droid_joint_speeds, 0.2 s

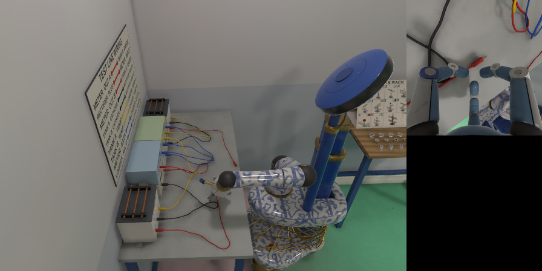R joints -99 53 -95 97 22 81 137, 416 172 40, 15 -50 -86, -72 -65 25, 23, tips 0 -19 132, 17 10 132, -17 10 132. Torso joints 289. Base. Camera 459 1096 1134, 1 -78 -63, -100 1 -3

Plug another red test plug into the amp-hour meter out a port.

[0.25, 0.12, 0.11, -0.07, 0.10, 0.06, 0.18, 0.84, 0.000, 0.000, 0.000, 0.000, 0.000, 0.000, 0.000, 0.000, 0.000, 0.000, 0.000, 0.000, 0.00]
